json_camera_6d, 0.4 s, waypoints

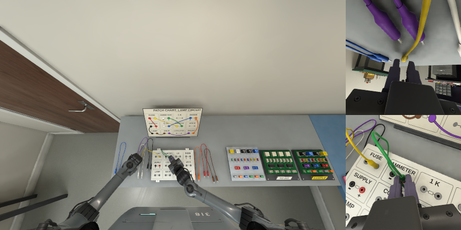R -15 331 884, -39 -25 89, 81 -54 20, 10. L -362 449 881, -54 70 47, 67 69 -27, 17. Base. Head 0 69. Camera 1015, 0 -36 -93
{"right": {"position": [-0.015, 0.331, 0.884], "rotation": [-0.432, -0.803, -0.411, 0.815, -0.543, 0.204], "gripper": 0.010}, "left": {"position": [-0.362, 0.449, 0.881], "rotation": [0.513, -0.172, 0.841, 0.669, 0.694, -0.266], "gripper": 0.017}, "base": [0.000, 0.000, 0.000], "head": [-0.001, 1.200]}

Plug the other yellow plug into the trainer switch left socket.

{"right": {"position": [-0.012, 0.340, 0.896], "rotation": [-0.436, -0.804, -0.403, 0.813, -0.544, 0.206], "gripper": 0.000}, "left": {"position": [-0.366, 0.456, 0.892], "rotation": [0.507, -0.163, 0.846, 0.669, 0.694, -0.266], "gripper": 0.017}, "base": [0.000, 0.000, 0.000], "head": [-0.001, 1.200]}
